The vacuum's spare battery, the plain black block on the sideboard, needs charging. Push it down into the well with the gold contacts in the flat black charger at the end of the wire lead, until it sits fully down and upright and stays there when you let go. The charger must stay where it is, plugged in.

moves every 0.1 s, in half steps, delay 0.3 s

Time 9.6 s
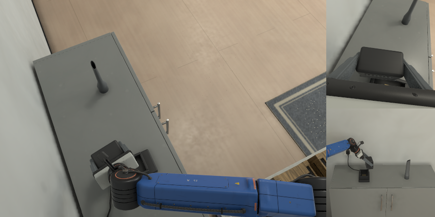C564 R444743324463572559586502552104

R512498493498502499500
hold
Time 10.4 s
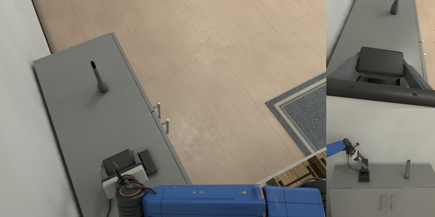C564 R452745320469573561590501544104

R516504501
R510506501
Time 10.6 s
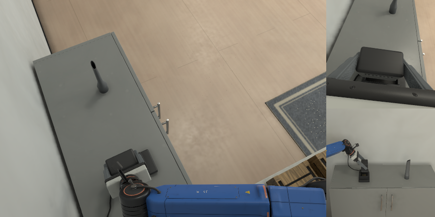C564 R455746320469572561590501544104

R506508500
R504510499
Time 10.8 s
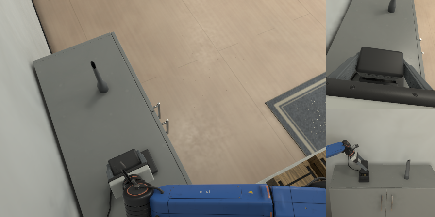C564 R456748321469573561590501544104

R502510499
R502514499
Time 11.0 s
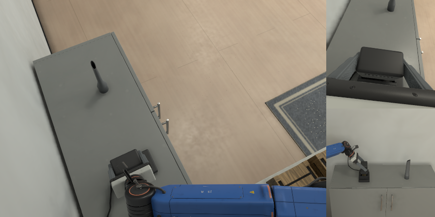C564 R457749321469573561590501544104

R502518499
R502518499
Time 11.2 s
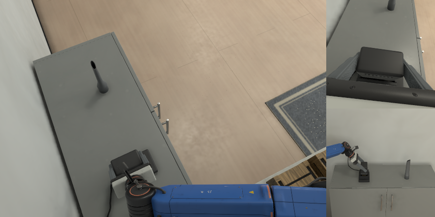C564 R457751321469573561590501544104

R502518499
R502514499
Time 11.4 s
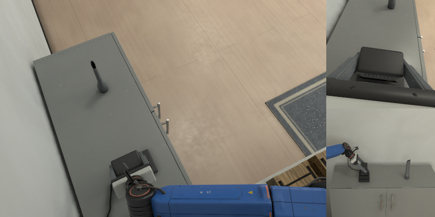C564 R457753321469573561590501544104

R502510499
R502504499
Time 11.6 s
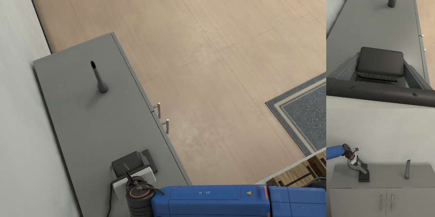C564 R457756321469573561590501544104

R502502499
hold
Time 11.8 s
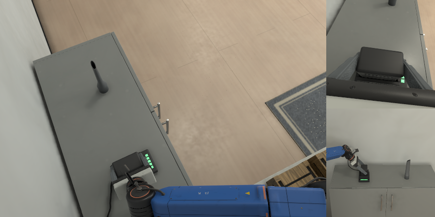C564 R457758321469573561590501544104

hold
R502504499500500500524
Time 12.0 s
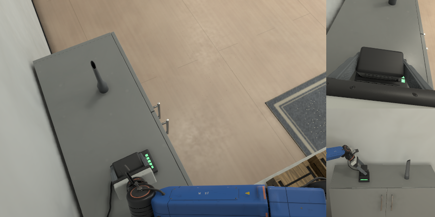C564 R457758321469573561590501544104

hold
hold
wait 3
